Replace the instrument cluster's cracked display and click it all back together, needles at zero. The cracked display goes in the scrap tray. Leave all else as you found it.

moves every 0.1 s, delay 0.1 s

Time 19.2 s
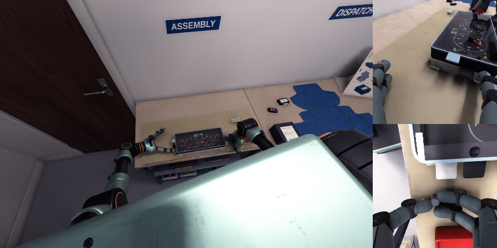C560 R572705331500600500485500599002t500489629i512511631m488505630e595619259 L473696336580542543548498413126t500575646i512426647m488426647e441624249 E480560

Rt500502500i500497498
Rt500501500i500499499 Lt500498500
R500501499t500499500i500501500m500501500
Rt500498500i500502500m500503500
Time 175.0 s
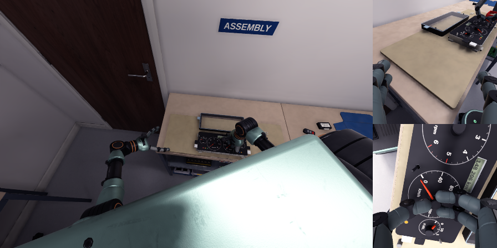C560 R566695327499600505480495598005t500487629i512509630m488509630e597617253 L466688334579542544548500413126t500575645i512426647m488426647e440626241 E480560

R500503499
R500502499
R500502499
R499503499
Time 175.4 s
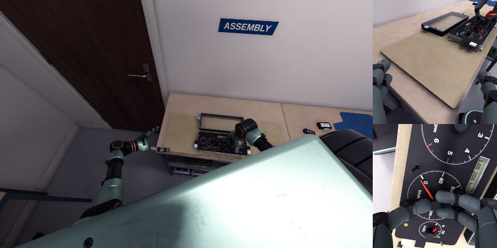C560 R566696327499600505480494598005t500487629i512509630m488509630e597618253 L466688334579542544548500413126t500575645i512426647m488426647e440626241 E480560

R499502499
hold
Rt500501500m500498500
hold
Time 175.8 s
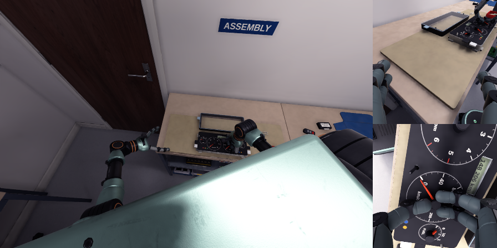C560 R566697327499600505480494598005t500487629i512509630m488509630e596618253 L465688334579542544548500413126t500575645i512426647m488426647e440626241 E480560

hold
R500499500
R500499502501501500500
hold
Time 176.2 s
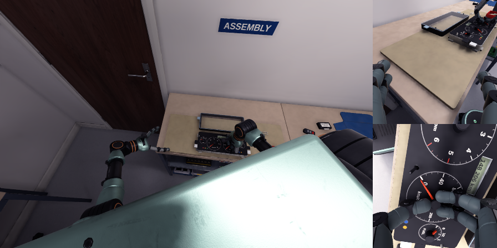C560 R566697327499600505481494598005t500486630i512509630m488509631e596618253 L466688334579542544548500413126t500575645i512426647m488426647e440626241 E480560

hold
hold
Rt500503499i500498499
Rt500502499i500499499
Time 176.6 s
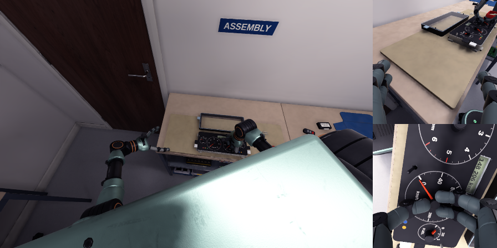C560 R566697328499600506481494598006t500486630i512508630m488508631e596618254 L466688334579542544548500413126t500575645i512426647m488426647e440626241 E480560

Rt500501500m500499500
Rt500499500i500501500m500501500
Rt500498500i500503500m500503500
Rt500497500i500504500m500504500
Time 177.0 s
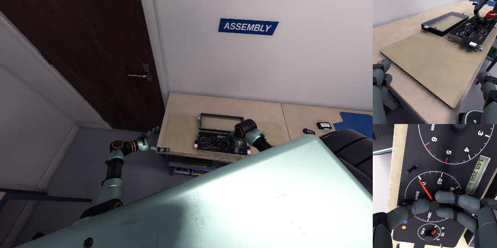C560 R566697328499600506481494598008t500484630i512509630m488509631e596618254 L466688334579542544548500413126t500575645i512426647m488426647e440626241 E480560

Rt500496500i500505500m500505500
Rt500493500i500508501m500509500
Rt500495499
Rt500499499i500505500m500505500
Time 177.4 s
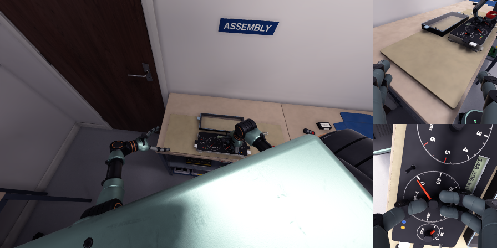C560 R566697328499600506481494598022t500478630i512517631m488517631e596618253 L466688334579542544548500413126t500575645i512426647m488426647e440626241 E480560

hold
Rt500502500
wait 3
R499492500
R499486501501500501500
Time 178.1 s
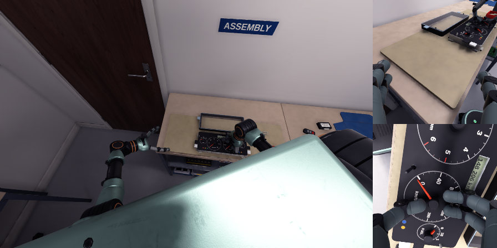C560 R566697328499600506481494598022t500480629i512519630m488519631e597618254 L466688334579542544548500413126t500575645i512426647m488426647e440626241 E480560

R498488505504500501500
R498493509507500501500
R497497508506500501500
R498501505504500501500
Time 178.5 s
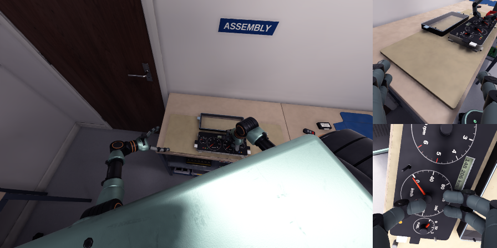C560 R565693331498599513481487597022t500480629i512519630m488519631e599616253 L466688334579542544548500413126t500575645i512426647m488426647e440626241 E480560

R499503503
R500504500
R499505499
R499506499
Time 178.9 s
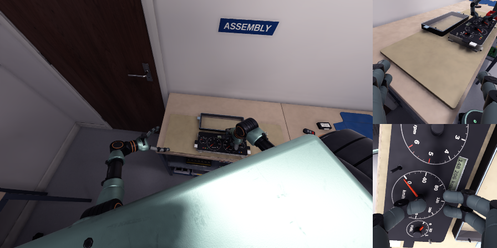C560 R565694333497599515481485597022t500480628i512519630m488519631e598617253 L466688334579542544548500413126t500575645i512426647m488426647e440626241 E480560

R500507499
R500509500t500498503
Rt500498504
Rt500497505
